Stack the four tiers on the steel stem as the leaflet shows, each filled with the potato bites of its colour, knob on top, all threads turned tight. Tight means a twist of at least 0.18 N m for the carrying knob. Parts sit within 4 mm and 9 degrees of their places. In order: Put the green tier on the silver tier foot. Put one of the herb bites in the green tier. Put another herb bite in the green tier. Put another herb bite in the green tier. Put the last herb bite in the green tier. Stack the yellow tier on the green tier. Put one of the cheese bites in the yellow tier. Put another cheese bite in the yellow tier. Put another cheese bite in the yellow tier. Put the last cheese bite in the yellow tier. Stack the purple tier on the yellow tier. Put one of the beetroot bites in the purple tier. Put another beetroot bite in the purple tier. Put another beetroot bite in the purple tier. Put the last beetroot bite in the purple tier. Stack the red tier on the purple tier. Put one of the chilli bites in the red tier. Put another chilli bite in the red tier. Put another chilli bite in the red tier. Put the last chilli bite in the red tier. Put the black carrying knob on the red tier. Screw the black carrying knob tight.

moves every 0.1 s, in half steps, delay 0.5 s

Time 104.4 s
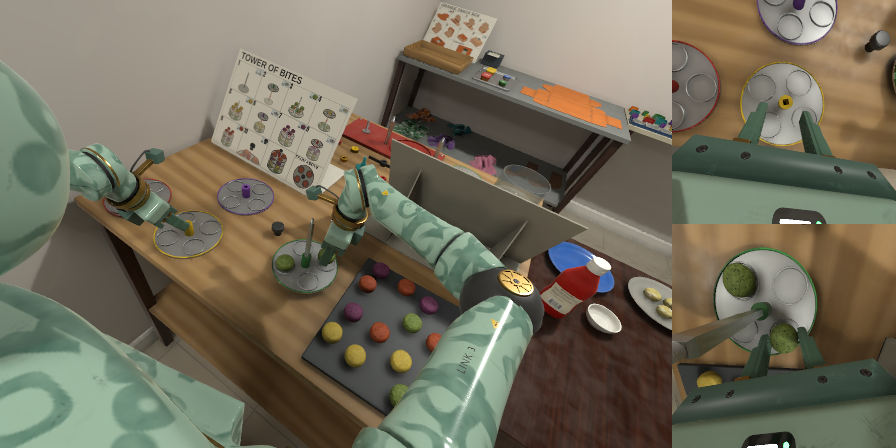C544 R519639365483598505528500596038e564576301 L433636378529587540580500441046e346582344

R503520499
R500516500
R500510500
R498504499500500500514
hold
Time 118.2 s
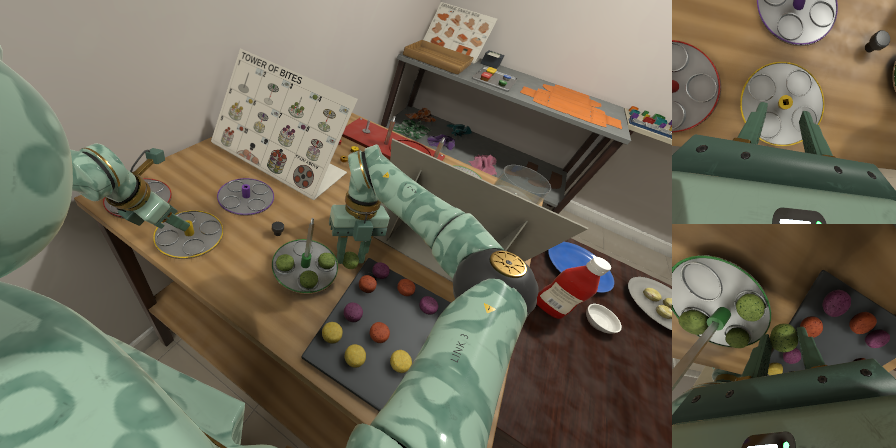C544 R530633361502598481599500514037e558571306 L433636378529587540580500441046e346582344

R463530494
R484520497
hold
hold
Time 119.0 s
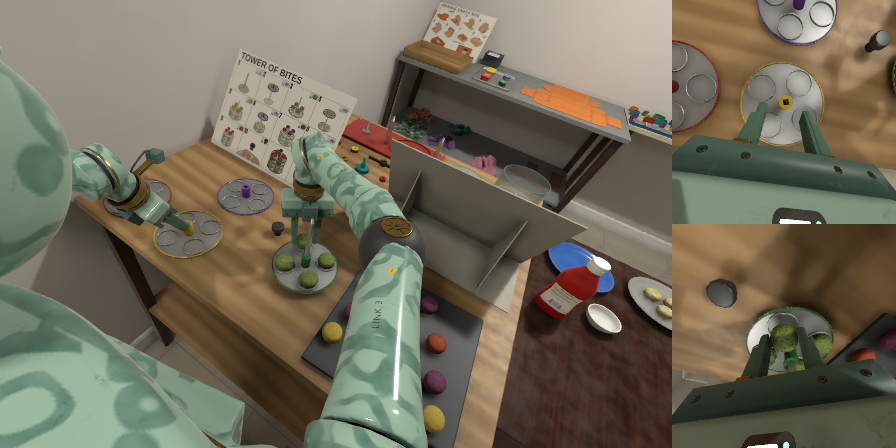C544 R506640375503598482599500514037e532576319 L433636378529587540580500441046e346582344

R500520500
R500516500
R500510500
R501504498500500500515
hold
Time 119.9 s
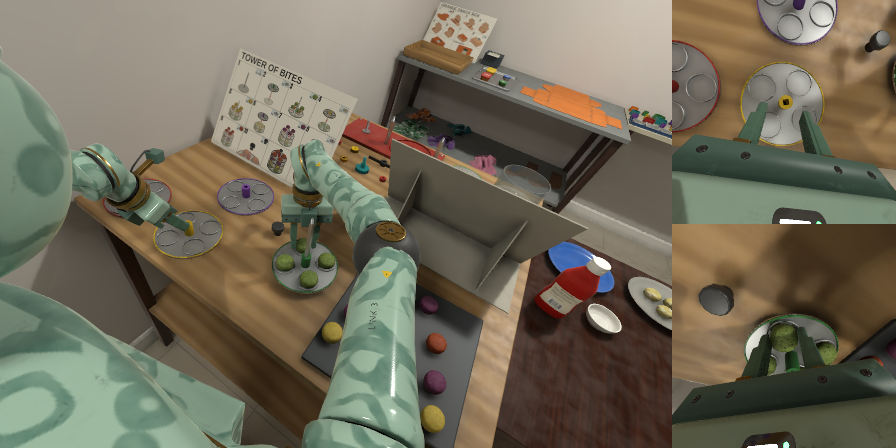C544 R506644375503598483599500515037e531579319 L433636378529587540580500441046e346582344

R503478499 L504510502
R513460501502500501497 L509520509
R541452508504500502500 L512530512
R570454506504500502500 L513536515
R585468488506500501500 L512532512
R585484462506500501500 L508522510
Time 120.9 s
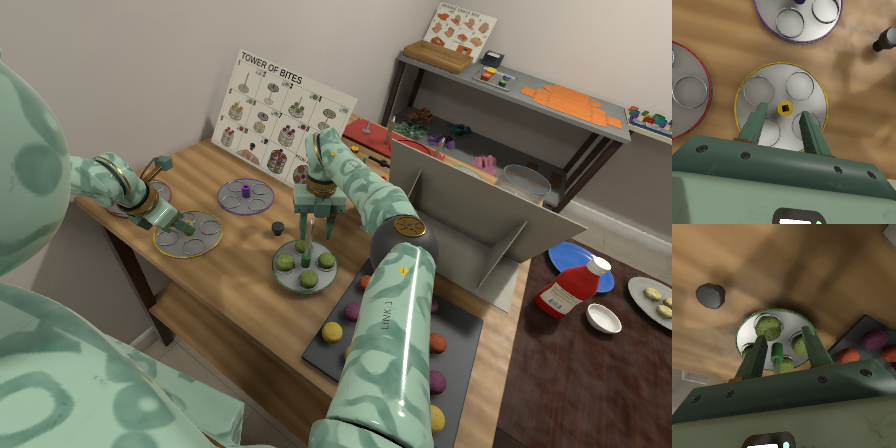C544 R516634376502599485599500515049e542572315 L436644381529587540580500440046e350586346

R514500392504500502500
R512502391504500502500
R511502389504500502500
R510502390504500502500
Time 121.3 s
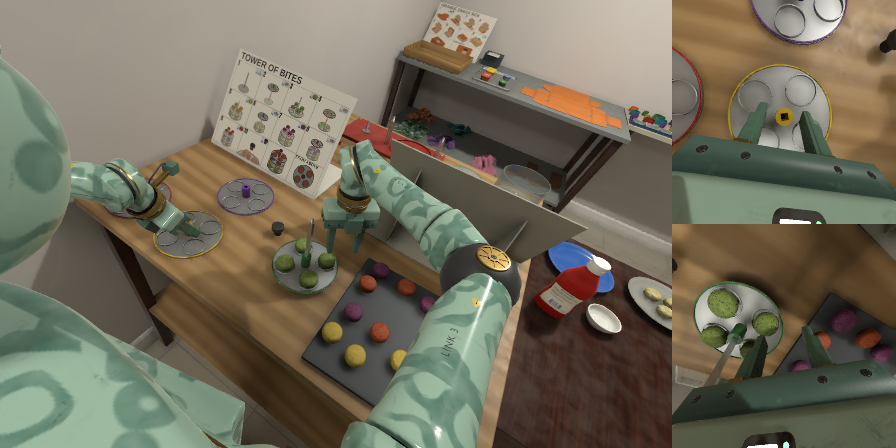C544 R529633360502600491599499515049e565572300 L437646382530587540580500441031e350587346

R511506393504500502500
R510512401502500501500
R507522426502500501500
R503528455
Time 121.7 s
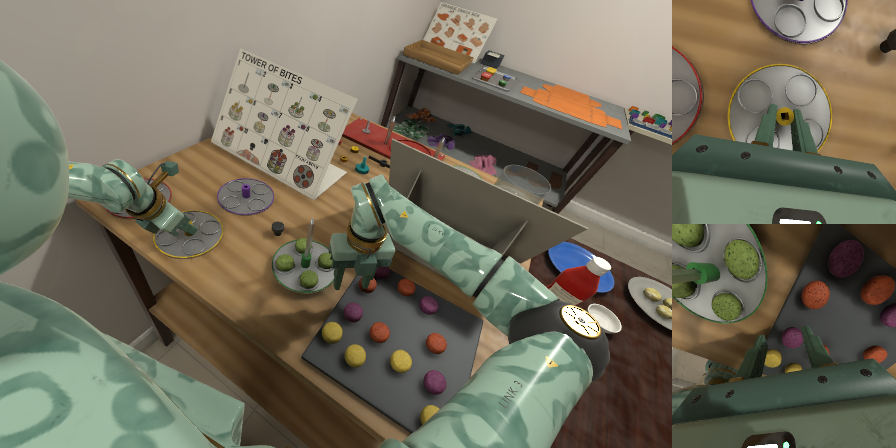C544 R531633340501600496599500515049e576573286 L437646382530587540580500441021e350587346

R500520480
hold
hold
hold
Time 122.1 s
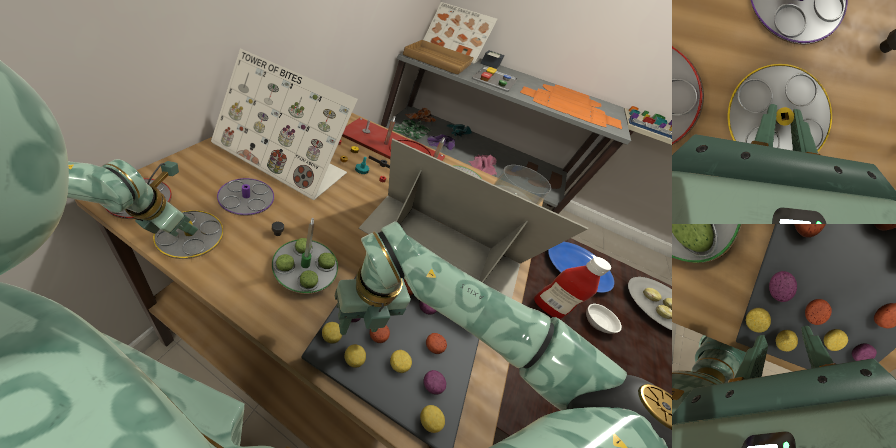C544 R534635317500600500599500515049e585575267 L437646382530587540580500441021e350587346

hold
L506480496
L515458496500502500500
L533436491500504500500
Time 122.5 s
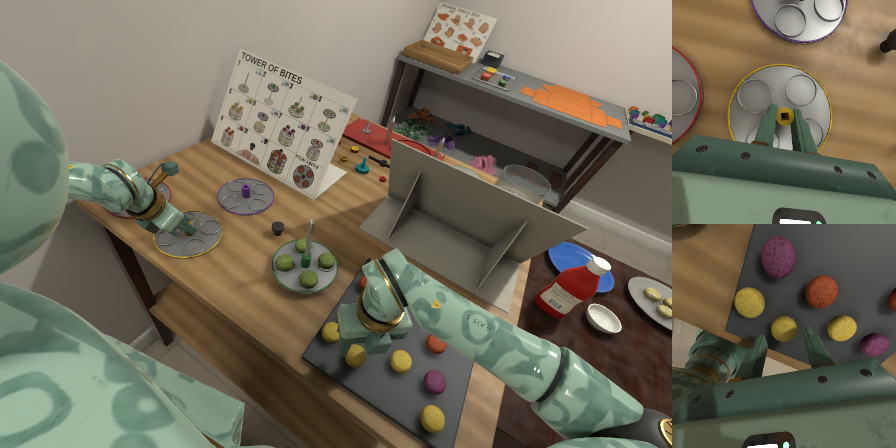C544 R534638311500600500599500515049e587577262 L437646382530587540580500441021e350587346

L551420486500506500500
L565416483501508503500
L572416482500510500500e564460542
L575418479500510500500
L575418479500510500500
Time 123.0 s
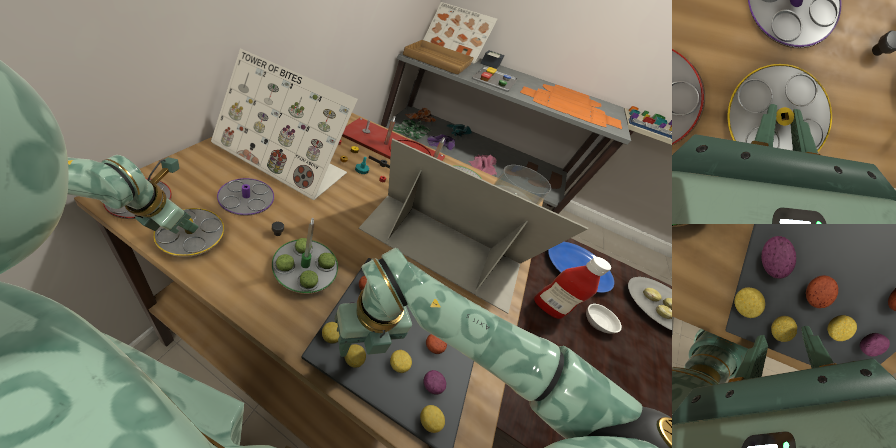C544 R534638311500600500599500515049e587577263 L439640381530587540580500440021e352585348

L580424479500510500500
L585432477500512500500
L591442473501512498500
L596452473501512498500
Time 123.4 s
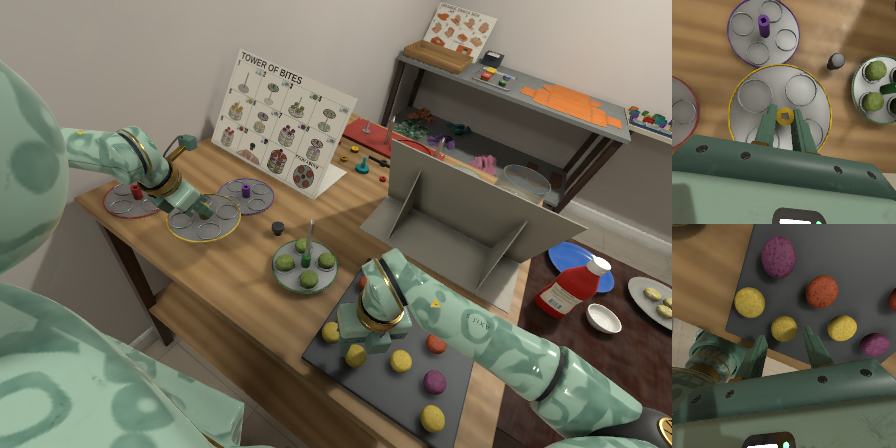C544 R534639311500600500599500515049e587577263 L453623378532587538576500435021e365577357

L601464471501514498500
L605476473501514498500
L603490472501514498500
L596498473501514498500
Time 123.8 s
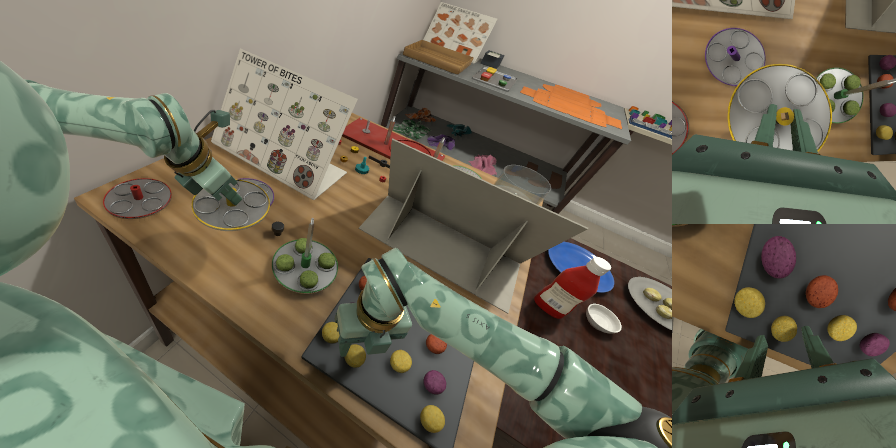C544 R534638311500600500599500515049e587577263 L468609374534587535571500430021e378569362

L576502478501510498500
L553504485501506498500
L526504492501504498500
hold
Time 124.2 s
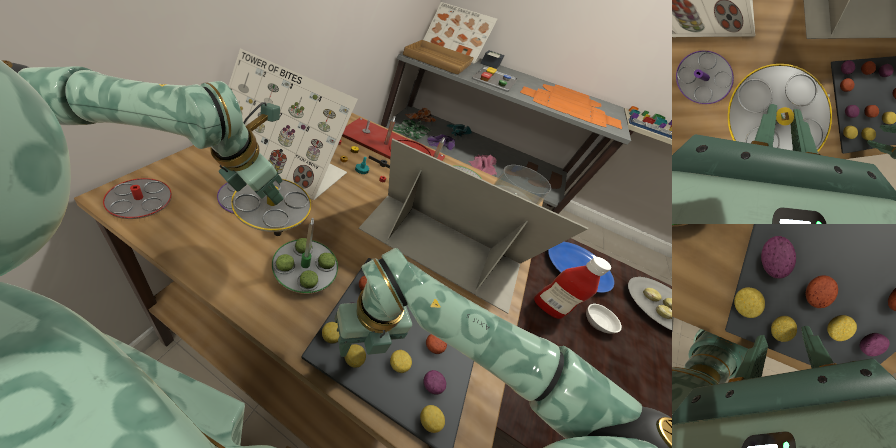C544 R534639311500600500599500515049e587577263 L490601368538587532564500423021e399564364

hold
hold
L500498500
hold
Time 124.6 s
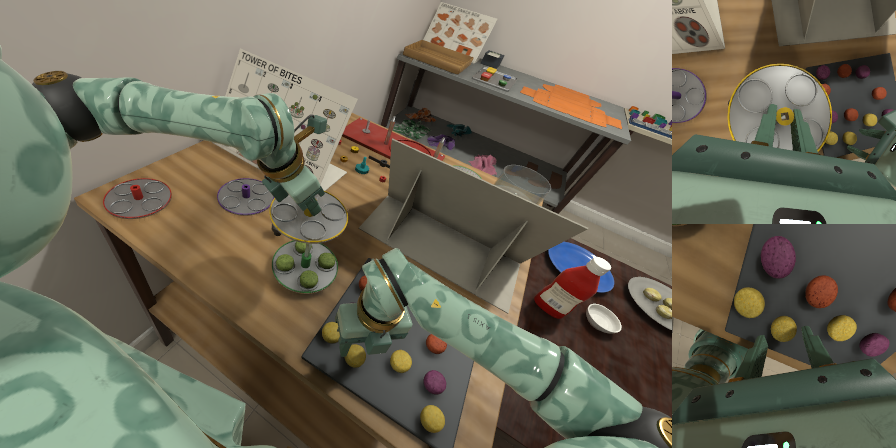C544 R534639311500600500599500515049e587577263 L507602363540587529558500419021e415564362

hold
hold
L498508499
L498518499
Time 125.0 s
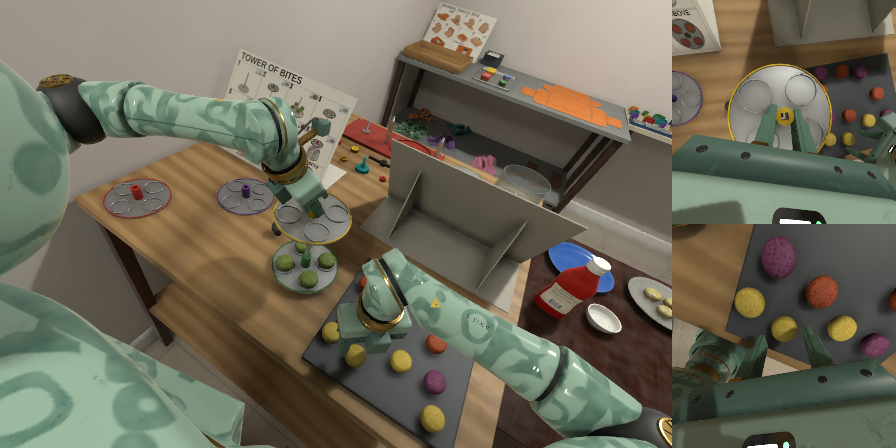C544 R534638311500600500599500515049e587577263 L508602363541587529558500418021e416565362

L498520499
L499520497
L499524497
L500528500
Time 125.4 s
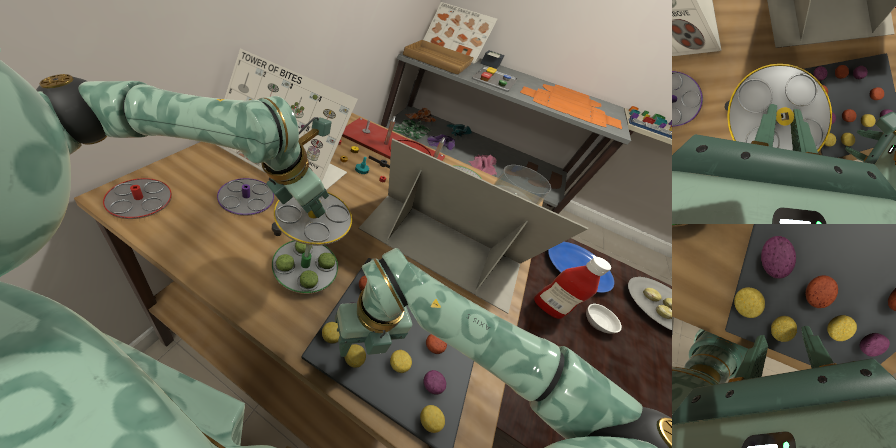C544 R534638311500600500599500515049e587577263 L508603363541587529558500418021e416566362

L500542500
L498558499
L500566500
L500566500
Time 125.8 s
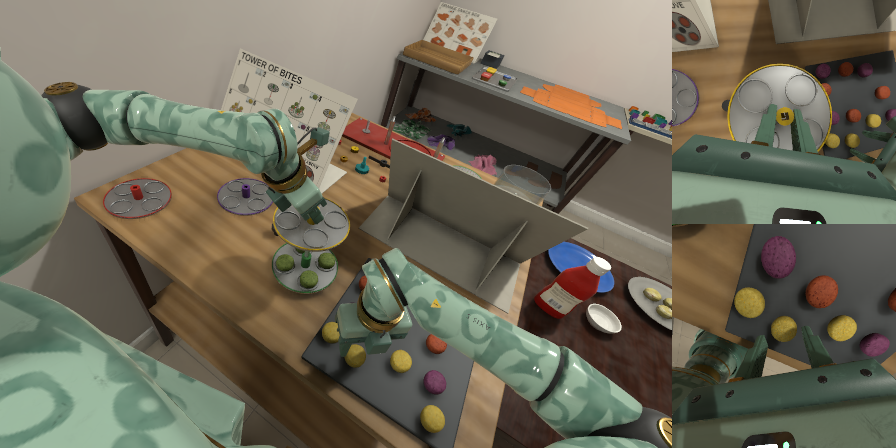C544 R534639311500600500599500515049e587577263 L508608363541587529558500418021e415569362

L500562500
L499558502
L499544502
L499528502
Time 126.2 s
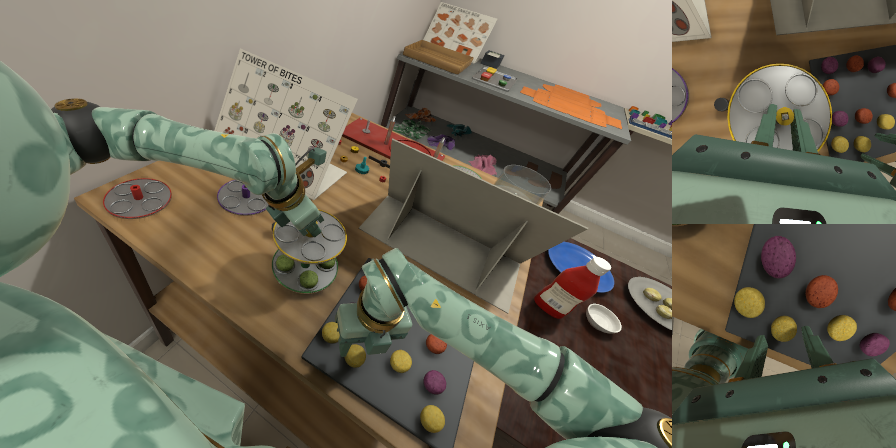C544 R534639311500600500599500515049e587577263 L508620363541587528558500418021e415576362

L500514500
L500506500500500500525
hold
hold
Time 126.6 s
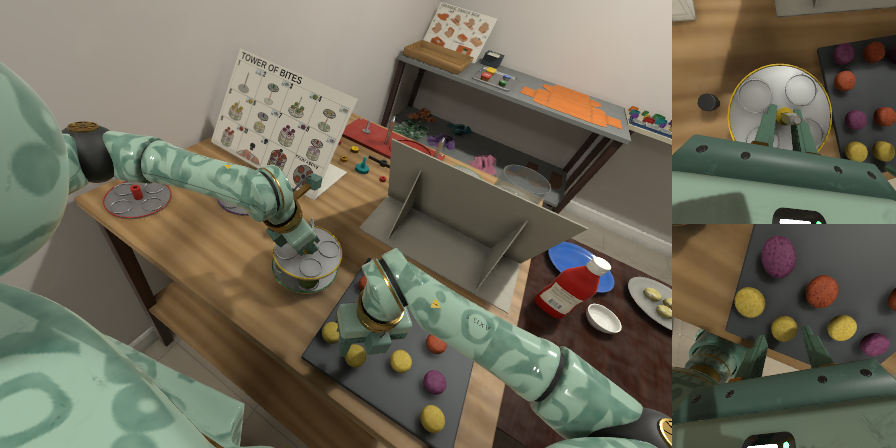C544 R534638311500600500599500515049e587577263 L508632363541587529558500418021e415584361

hold
hold
hold
R501514498500500500497 L492482494
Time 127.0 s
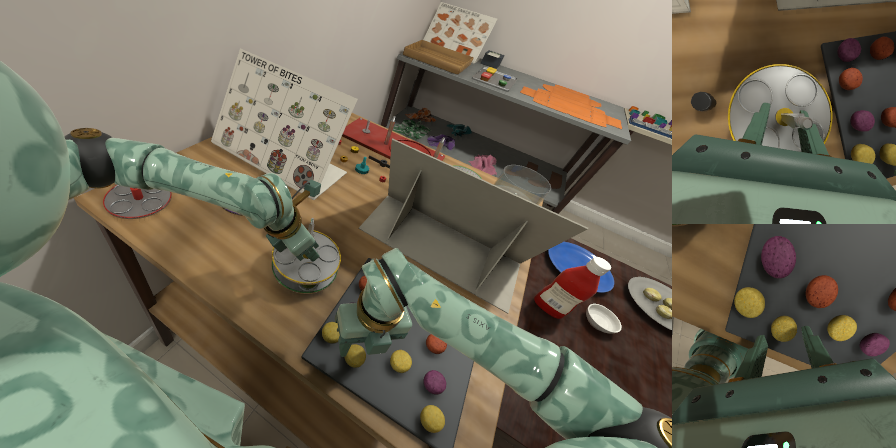C544 R534639311500600500599500515049e587577263 L508634363541587529558500418046e415586361

R501528498 L479462488
R501532498 L462442492
R498528499501500498497 L446432502500498500500
R498518499 L433446531500494500500
R498508499500500500497 L427470559499490502500
R500502500 L428494577499490502500
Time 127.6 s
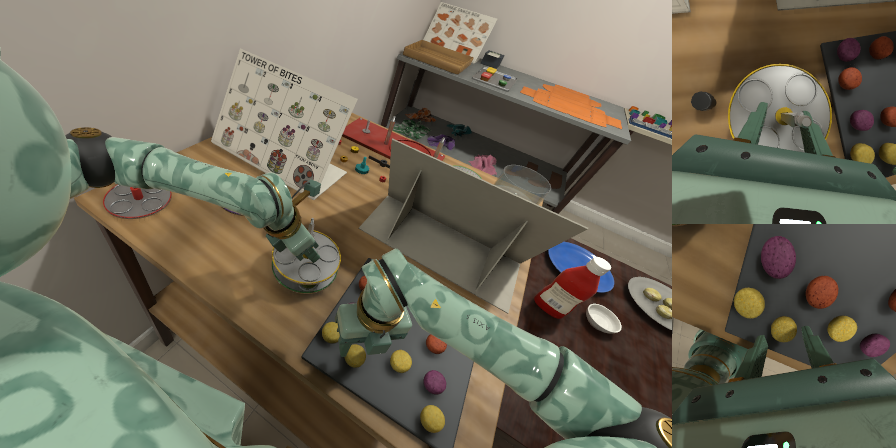C544 R534641311500600500599500515046e587578263 L507631363541587529558500418046e413583362

R500500500500500500497 L433510584500490500500
L435516589500490500500
L438516588500490500500
L435516589500490500500
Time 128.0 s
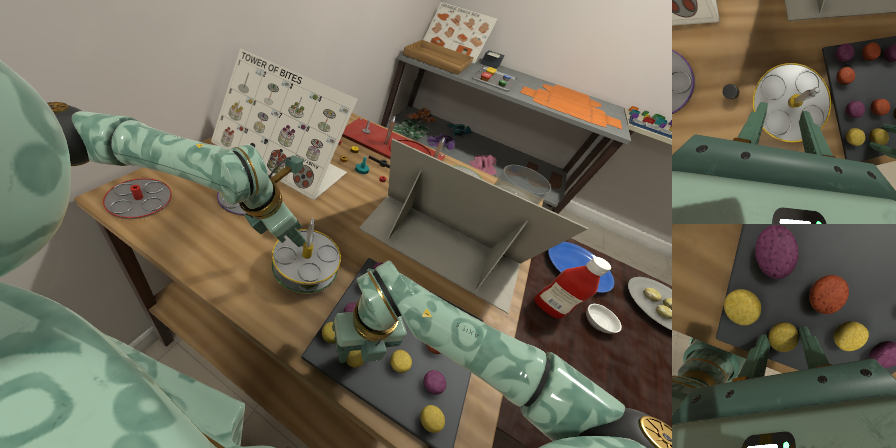C544 R534646311501600500599499515043e586580263 L497620365541586530559500419046e404577364

L435516589500490500500
L436516587500490500500
L439516586502490501500
L444520584502490501500
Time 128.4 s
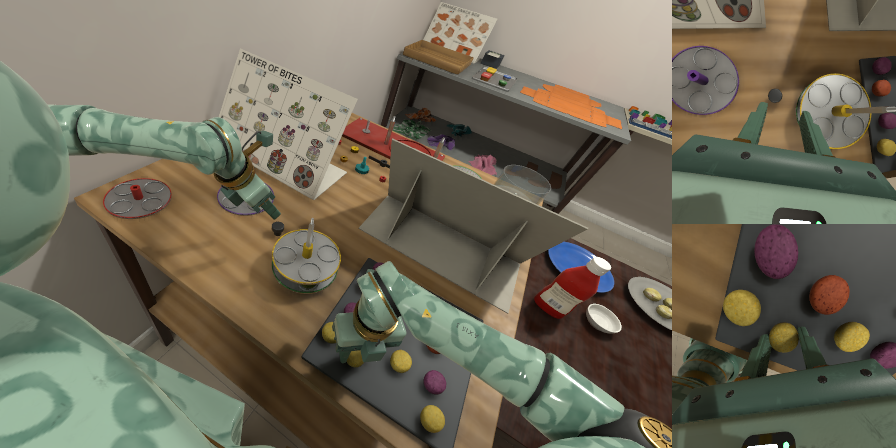C544 R534646311500600500599500515039e586580263 L482621382538586532565500424046e389578364

L451526579500492500500
L468530560500494500500
L487528538
L499516517503498499500
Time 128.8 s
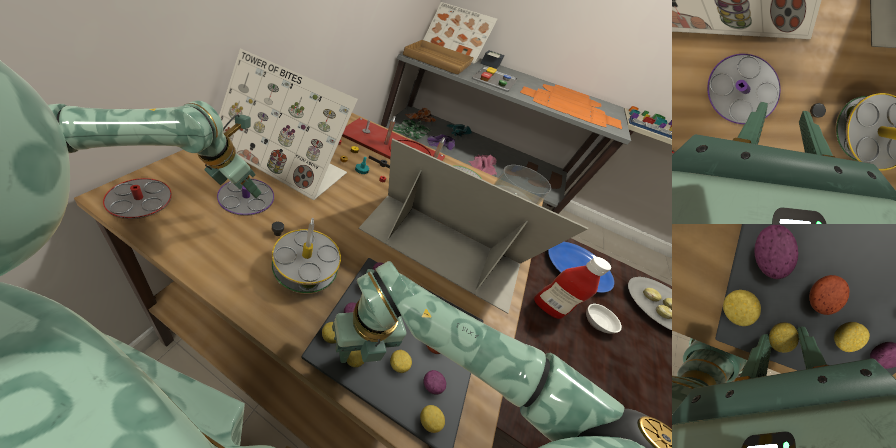C544 R534646311500600500599500515039e586580263 L468625402536587535570499429046e380581362

hold
L500500500
hold
hold
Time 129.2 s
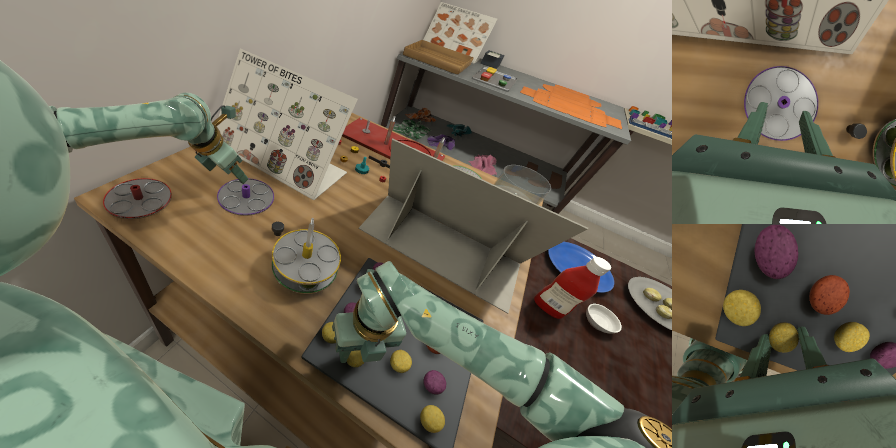C544 R534646311500600500599500515039e586580263 L458631419533587536574500433046e378584361

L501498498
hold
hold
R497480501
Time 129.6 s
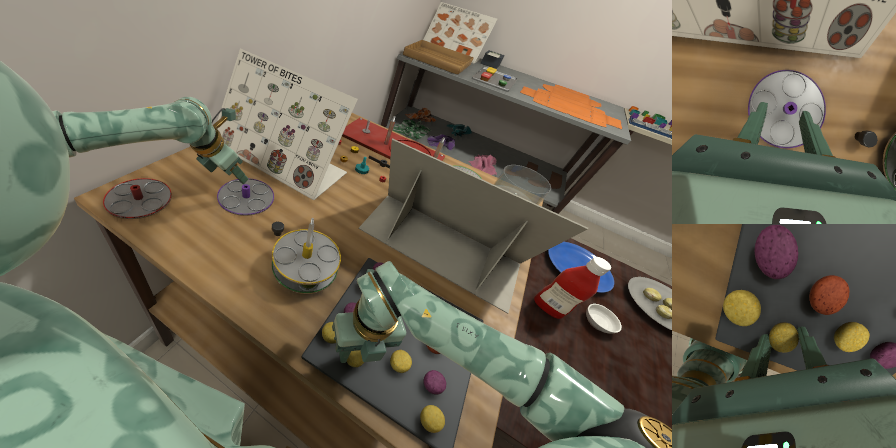C544 R534646311500600500599500515039e586580263 L458633421533587538575500434046e379586361

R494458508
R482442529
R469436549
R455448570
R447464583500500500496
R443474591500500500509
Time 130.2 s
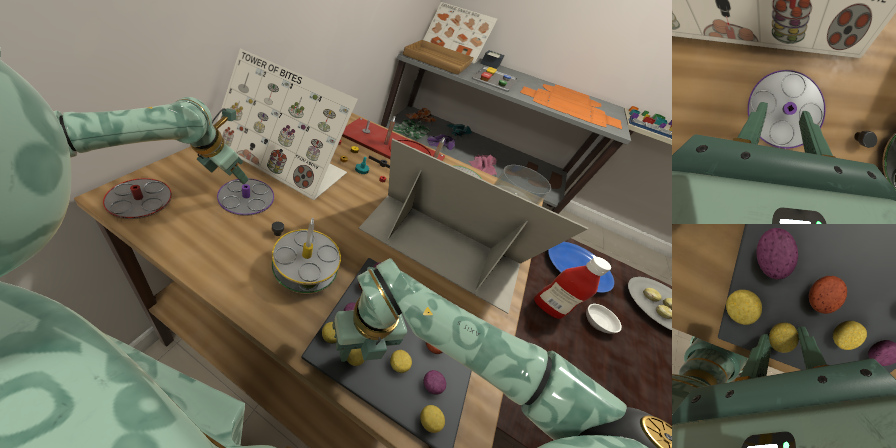C544 R534643312500600500599500515039e586580263 L458633421533587538575500434046e379586361

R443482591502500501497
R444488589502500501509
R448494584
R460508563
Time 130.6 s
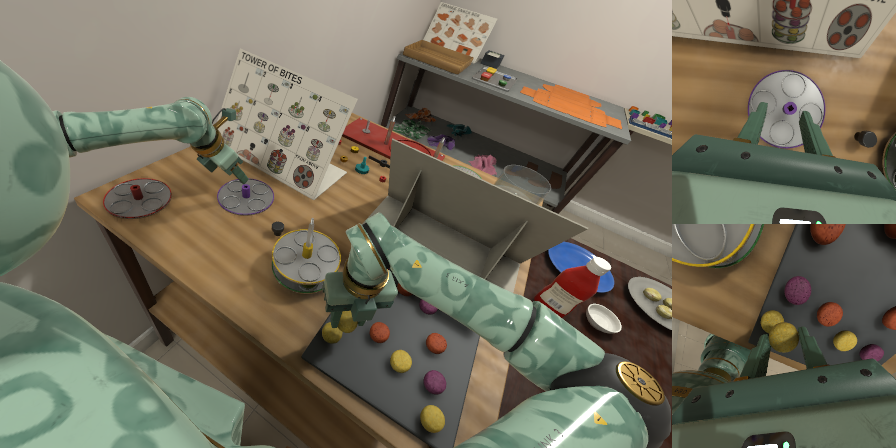C544 R526632324500600500599500515040e583575275 L458633421533587538575500434046e379585361

R476520538
R491518516
hold
hold
